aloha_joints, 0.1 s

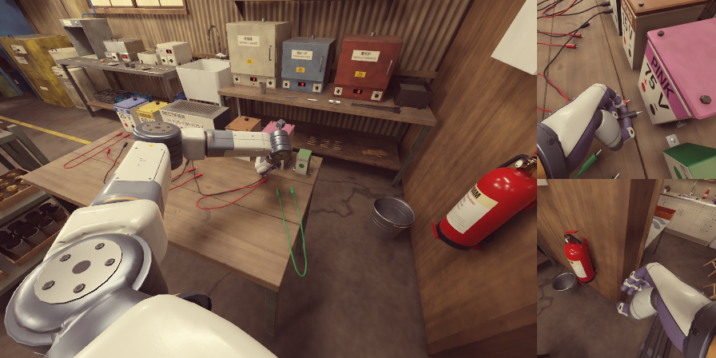R joints 113 66 -89 126 -115 95 -58, 525 -289 303, 42 28 -86, 55 -84 0, 22, tips 15 29 124, 21 65 126, 4 65 125, -12 66 122, -28 68 109. L joints 82 57 -97 88 -126 81 -19, 629 439 36, 54 -8 -83, 32 -90 30, 1, tips 17 -35 106, 18 -57 108, 6 -45 63, -10 -42 56, -22 -42 51. Torso joints 664. Base. Head 39 41. Camera 115 53 543, 59 47 -66, 62 -78 0
[1.440, 0.998, -1.685, 1.538, -2.206, 1.422, -0.334, 0.01, 0.017, -0.035, 0.106, 0.018, -0.057, 0.108, 0.006, -0.045, 0.063, -0.010, -0.042, 0.056, -0.022, -0.042, 0.051, 1.980, 1.157, -1.548, 2.193, -2.007, 1.655, -1.020, 0.22, 0.015, 0.029, 0.124, 0.021, 0.065, 0.126, 0.004, 0.065, 0.125, -0.012, 0.066, 0.122, -0.028, 0.068, 0.109, 0.664, 0.000, 0.000, 0.000, 0.674, 0.719]

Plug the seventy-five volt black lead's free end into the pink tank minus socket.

[1.441, 0.965, -1.679, 1.467, -2.194, 1.409, -0.373, 0.00, 0.018, -0.040, 0.104, 0.020, -0.050, 0.105, 0.006, -0.045, 0.063, -0.011, -0.042, 0.056, -0.021, -0.042, 0.051, 1.980, 1.158, -1.548, 2.195, -2.007, 1.656, -1.020, 0.22, 0.015, 0.028, 0.124, 0.021, 0.065, 0.126, 0.004, 0.065, 0.125, -0.012, 0.066, 0.122, -0.027, 0.068, 0.109, 0.664, 0.000, 0.000, 0.000, 0.675, 0.720]
